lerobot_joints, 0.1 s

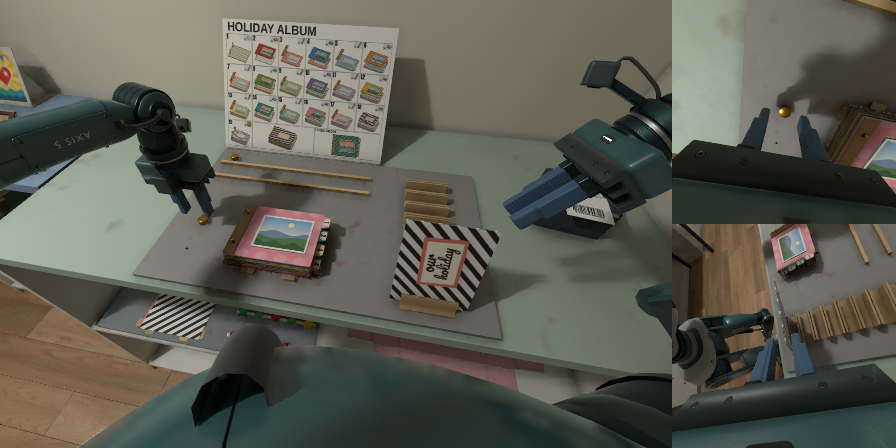R joints 70 106 -66 126 135 -71 -45, 297 -305 203, 11 66 -75, 88 -41 -24, 22. L joints 87 24 -97 67 -89 82 17, 572 149 50, 0 0 -100, -43 -90 0, 40. Torso joints 344. Base. Head -14 49. Camera 105 -19 470, 64 -16 -75, -25 -97 0
{"right_j1.pos": 70.1, "right_j2.pos": 106.2, "right_j3.pos": -65.5, "right_j4.pos": 126.2, "right_j5.pos": 134.8, "right_j6.pos": -71.1, "right_j7.pos": -44.8, "right_grip.pos": 20, "left_j1.pos": 87.0, "left_j2.pos": 23.9, "left_j3.pos": -96.7, "left_j4.pos": 66.6, "left_j5.pos": -89.3, "left_j6.pos": 81.5, "left_j7.pos": 17.5, "left_grip.pos": 36, "t1.pos": 344.3, "forward.pos": 0.0, "left.pos": 0.0, "turn_left.pos": 0.0, "pan.pos": -14.2, "tilt.pos": 48.6}

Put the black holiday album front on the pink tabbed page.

{"right_j1.pos": 70.0, "right_j2.pos": 106.3, "right_j3.pos": -65.5, "right_j4.pos": 126.1, "right_j5.pos": 134.6, "right_j6.pos": -71.7, "right_j7.pos": -45.5, "right_grip.pos": 20, "left_j1.pos": 87.0, "left_j2.pos": 23.9, "left_j3.pos": -96.7, "left_j4.pos": 66.6, "left_j5.pos": -89.3, "left_j6.pos": 81.5, "left_j7.pos": 17.5, "left_grip.pos": 36, "t1.pos": 344.3, "forward.pos": -0.1, "left.pos": 0.1, "turn_left.pos": 0.0, "pan.pos": -14.1, "tilt.pos": 48.5}
